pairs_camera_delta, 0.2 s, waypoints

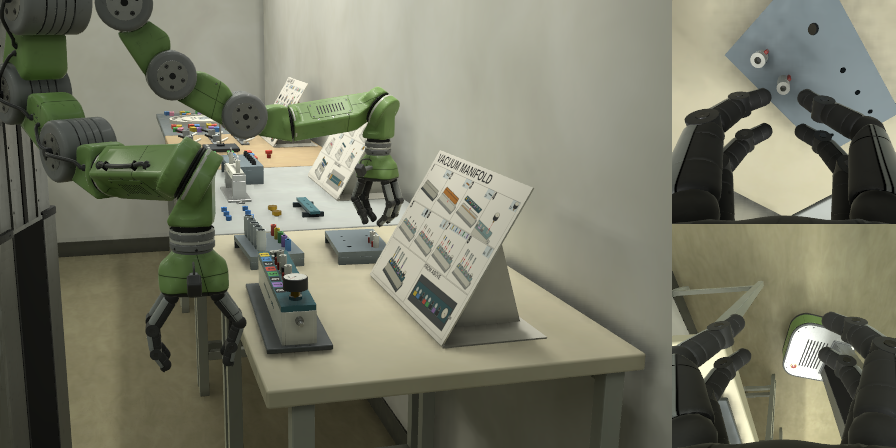R -192 178 1177, -1 97 23, -98 4 -20, 68, tips 18 -42 146, 18 42 146, -18 42 146, -18 -42 147. L 94 -14 1974, -1 97 23, -84 -13 53, 22, tips 19 19 146, 18 -19 147, -18 -19 146, -18 19 147. Base. Camera 1384, 0 -97 -23

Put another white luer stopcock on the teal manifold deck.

R: position x=+0 y=+0 z=+0 grip=+1 thumb thumb_x=+0 thumb_y=+0 thumb_z=+0 index index_x=+0 index_y=+1 index_z=+0 middle middle_x=+0 middle_y=+0 middle_z=+0 ring ring_x=+0 ring_y=-1 ring_z=+0 | L: position x=+0 y=+3 z=-1 rotation rx=+0.2 ry=+0.1 rz=-0.3 grip=+1 index index_x=+0 index_y=+0 index_z=+0 middle middle_x=+0 middle_y=+1 middle_z=-1 ring ring_x=+0 ring_y=+0 ring_z=+0 | base forward=+0 left=+0 turn_left=+0.0
